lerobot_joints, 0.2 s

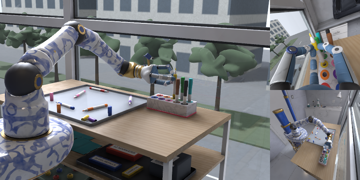R joints -30 64 -26 71 -69 72 -89, 691 -88 919, 29 -95 -6, -60 -13 -79, 7, tips 0 -11 143, 14 8 145, -6 -3 144. Torso joints 428. Base. Camera -383 -937 1222, 68 69 -25, 71 -70 2
{"j1.pos": -29.9, "j2.pos": 63.5, "j3.pos": -26.4, "j4.pos": 71.0, "j5.pos": -69.0, "j6.pos": 72.5, "j7.pos": -89.4, "grip.pos": 5, "thumb_x.pos": 0.0, "thumb_y.pos": -11.2, "thumb_z.pos": 142.9, "index_x.pos": 13.9, "index_y.pos": 7.9, "index_z.pos": 145.5, "middle_x.pos": -6.1, "middle_y.pos": -2.6, "middle_z.pos": 143.9, "t1.pos": 428.2, "forward.pos": 0.0, "left.pos": 0.0, "turn_left.pos": 0.0}

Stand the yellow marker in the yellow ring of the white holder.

{"j1.pos": -29.8, "j2.pos": 64.1, "j3.pos": -26.4, "j4.pos": 70.9, "j5.pos": -69.0, "j6.pos": 72.4, "j7.pos": -88.9, "grip.pos": 7, "thumb_x.pos": 0.0, "thumb_y.pos": 2.7, "thumb_z.pos": 134.8, "index_x.pos": -11.9, "index_y.pos": -7.1, "index_z.pos": 127.2, "middle_x.pos": 18.9, "middle_y.pos": -10.2, "middle_z.pos": 125.6, "t1.pos": 428.3, "forward.pos": 0.0, "left.pos": 0.0, "turn_left.pos": 0.0}
